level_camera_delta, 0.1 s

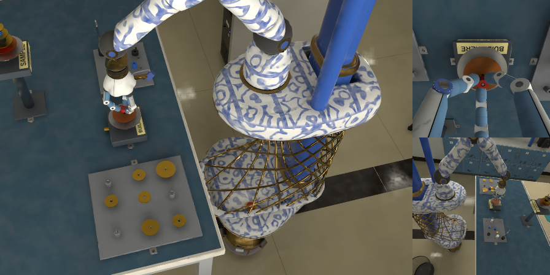R -213 1124 901, 0 100 0, -26 -1 -97, 13, tips 0 -12 146, 13 7 146, -14 8 146. Base. Camera 2028, 3 82 58, 100 -3 0

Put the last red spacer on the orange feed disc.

R500510500500500500487t500504498i494497497m506497497 B500500500
